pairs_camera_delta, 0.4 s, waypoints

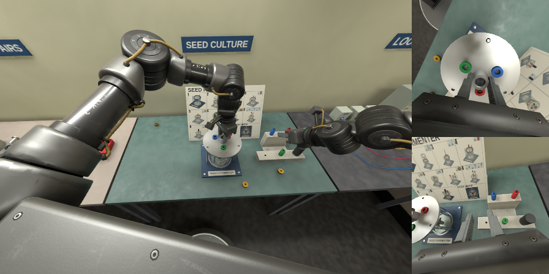R 339 -14 589, -15 -7 99, 98 -16 13, 31. L 78 4 642, 0 64 76, -45 -68 58, 32. Base. Camera 686, 0 -64 -76

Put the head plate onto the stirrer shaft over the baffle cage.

R: position x=-1 y=+0 z=-1 rotation rx=+0.1 ry=+0.0 rz=+0.0 | L: position x=+0 y=+6 z=+6 grip=-32 | base forward=+0 left=+0 turn_left=+0.0
